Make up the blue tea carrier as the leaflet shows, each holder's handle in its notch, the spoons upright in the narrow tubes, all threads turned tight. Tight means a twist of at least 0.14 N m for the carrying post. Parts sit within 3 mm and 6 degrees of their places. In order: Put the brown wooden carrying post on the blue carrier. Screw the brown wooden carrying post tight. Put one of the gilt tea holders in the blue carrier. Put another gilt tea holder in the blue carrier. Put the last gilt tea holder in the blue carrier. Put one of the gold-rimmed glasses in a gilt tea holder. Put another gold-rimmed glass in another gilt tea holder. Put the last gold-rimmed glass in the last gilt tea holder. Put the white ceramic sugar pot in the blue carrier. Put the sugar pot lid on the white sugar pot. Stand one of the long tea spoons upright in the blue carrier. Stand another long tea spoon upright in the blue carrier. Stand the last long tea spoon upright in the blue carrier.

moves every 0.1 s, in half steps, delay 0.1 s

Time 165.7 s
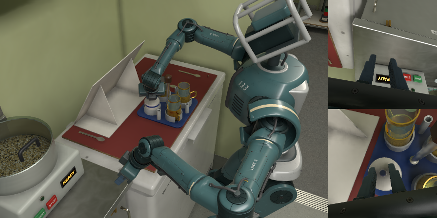C540 R481730546496581559600499509025e520661574 L459720418448584514464494407027e539669355

R500490500
R501476497
R501460493
R509452479495494498500e507470501
R522452459486484493500e507470501
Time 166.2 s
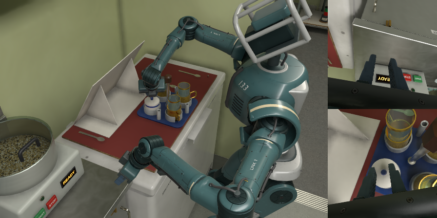C540 R481723544495582558599498511025e521657574 L459720418448584514464494407027e539669355

R535460438478474489500e509476507
R549470424472464485500
R559480418470458484500
R565488415468456485500
R568496416468456485500
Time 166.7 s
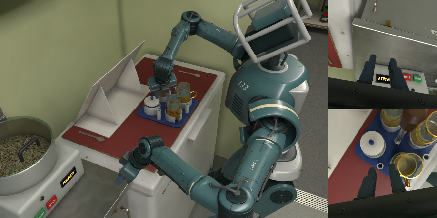C540 R495715524491594534590493544025e523654577 L459720418448584514464494407027e539669355

R571504419470456484500
R573512425472456485500
R573518429473456487500e494518496
R561520443478464489500
R542516461484476493500
